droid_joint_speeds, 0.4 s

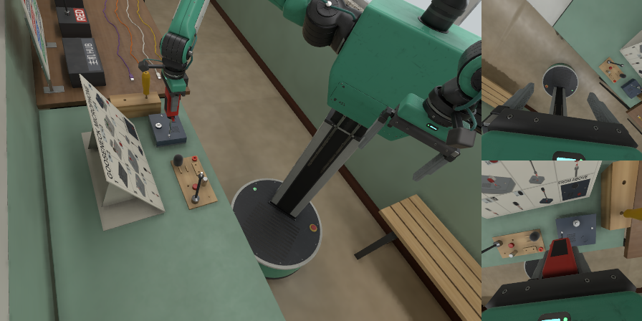R joints 54 102 -87 118 -100 58 51, 326 -568 215, 0 0 -100, -53 -85 0, 42. L joints 108 28 -82 118 112 -96 92, 421 52 536, 0 0 -100, 0 -100 0, 110. Torso joints 783. Base. Camera 919 -108 866, -63 -16 -76, -51 83 25

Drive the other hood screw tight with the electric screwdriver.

[-0.03, -0.03, -0.03, -0.03, -0.03, -0.05, 0.01, 0.99, 0.00, 0.00, 0.00, 0.00, 0.00, 0.00, 0.00, 0.00, 0.000, 0.000, 0.000, 0.000]
